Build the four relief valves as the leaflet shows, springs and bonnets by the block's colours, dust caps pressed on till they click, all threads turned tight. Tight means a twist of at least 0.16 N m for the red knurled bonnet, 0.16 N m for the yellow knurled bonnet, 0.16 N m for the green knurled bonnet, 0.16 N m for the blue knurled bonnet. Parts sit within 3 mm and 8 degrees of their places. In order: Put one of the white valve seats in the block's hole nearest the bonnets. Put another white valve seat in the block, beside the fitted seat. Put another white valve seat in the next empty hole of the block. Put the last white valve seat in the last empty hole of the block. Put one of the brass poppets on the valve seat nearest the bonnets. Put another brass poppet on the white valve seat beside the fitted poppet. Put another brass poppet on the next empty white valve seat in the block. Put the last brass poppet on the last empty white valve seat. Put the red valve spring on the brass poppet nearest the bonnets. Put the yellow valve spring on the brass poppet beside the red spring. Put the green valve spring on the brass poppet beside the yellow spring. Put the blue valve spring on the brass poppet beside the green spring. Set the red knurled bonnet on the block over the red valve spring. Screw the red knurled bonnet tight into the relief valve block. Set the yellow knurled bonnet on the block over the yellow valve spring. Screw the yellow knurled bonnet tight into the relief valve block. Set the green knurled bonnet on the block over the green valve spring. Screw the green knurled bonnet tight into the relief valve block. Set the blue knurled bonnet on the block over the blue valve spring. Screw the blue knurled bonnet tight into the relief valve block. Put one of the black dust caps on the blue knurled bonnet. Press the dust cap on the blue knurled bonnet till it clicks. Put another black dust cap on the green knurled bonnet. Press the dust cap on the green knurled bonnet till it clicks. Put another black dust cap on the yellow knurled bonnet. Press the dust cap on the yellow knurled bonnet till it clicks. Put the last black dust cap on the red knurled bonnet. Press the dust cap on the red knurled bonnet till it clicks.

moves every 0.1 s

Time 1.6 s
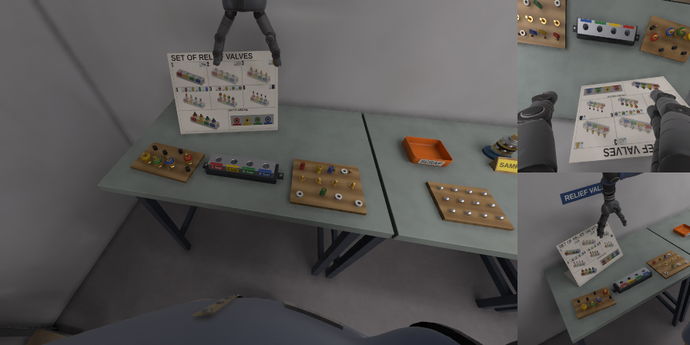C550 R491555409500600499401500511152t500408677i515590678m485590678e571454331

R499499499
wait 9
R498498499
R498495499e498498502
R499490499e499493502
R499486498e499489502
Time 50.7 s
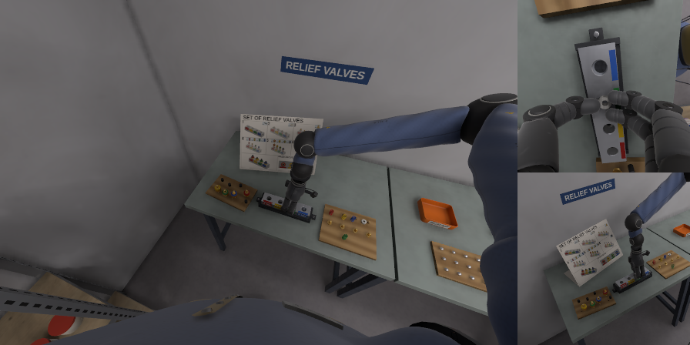C550 R538695364500600500448500415009t500483658i515515660m485514660e635566346

R499501499
R499499499
hold
hold
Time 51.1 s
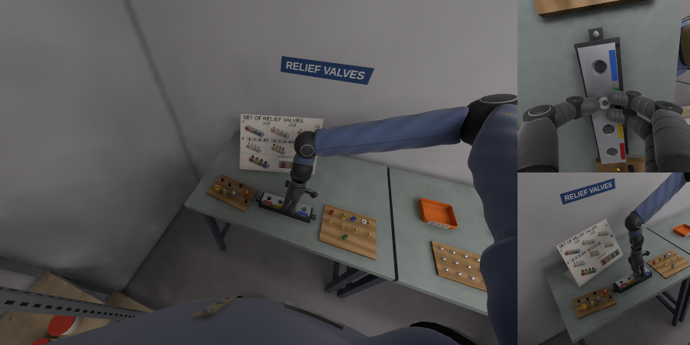C550 R538695364500600500448500415009t500483658i515515660m485513660e635566346

hold
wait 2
Rt500501500i500499500
Rt500501500i500499500
Rt500498500i500502500m500502500
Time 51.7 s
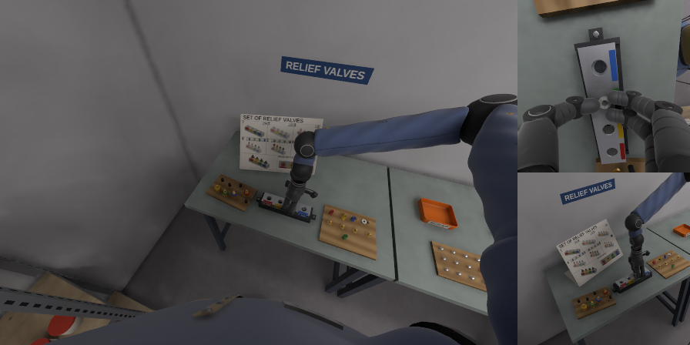C550 R538695364500600500448500415009t500483659i515515660m485513660e635566345

Rt500497500i500503500m500503500
Rt500495500i500505500m500505500
Rt500497500
Ri500503500
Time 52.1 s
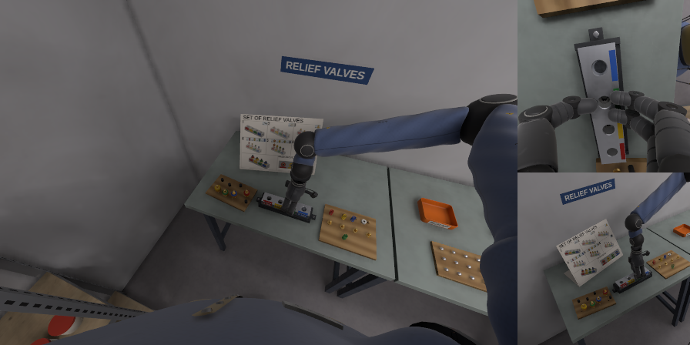C550 R538695364500600500448500415017t500478658i515519660m485518660e635566345

Ri500502500m500501500
R502496498
R507491497
R519490495500501500500m500501500
R536493491500502500500
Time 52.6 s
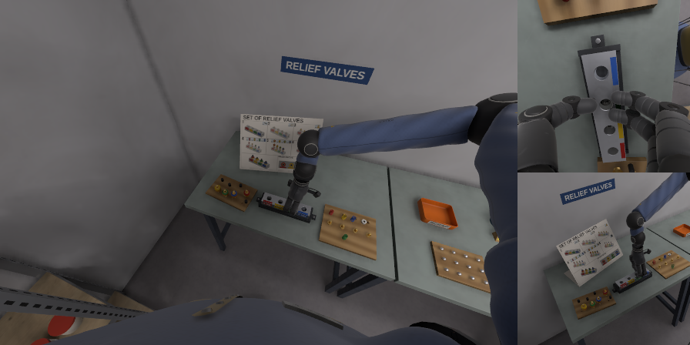C550 R542693363500600500447500415018t500478658i515520660m485518660e639564343

R551497488500504499500m500501500e544494466
R560500486500505499500e549495458
R561501486500505500500e549496453
R561501486500505500500e548494450
